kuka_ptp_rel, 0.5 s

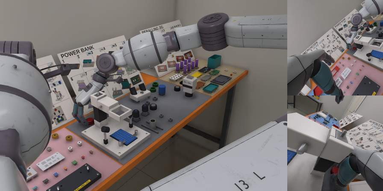R joints 113 7 -108 49 126 -43 -49, 900 137 23, 0 0 -100, 26 96 0, 25, tips 22 36 153, 30 81 154, 6 82 154. L joints 98 75 -65 107 79 -60 12, 726 419 224, 0 0 -100, -94 34 0, 119, tips 22 14 152, 30 -130 154, 6 -130 154. Torso joints 406. Base. Camera 129 645 608, 59 -66 -47, -75 -66 -2

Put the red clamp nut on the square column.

R: PTP_REL {A1 2.98, A2 0.85, A3 -1.33, A4 2.53, A5 1.32, A6 -0.23, A7 1.69}
R: GRIP(10.3)
R: SET_thumb({thumb_x 0.1, thumb_y -1.0, thumb_z 0.4})
L: PTP_REL {A1 0.01, A2 0.03, A3 0.00, A4 0.07, A5 -0.03, A6 -0.01, A7 0.05}
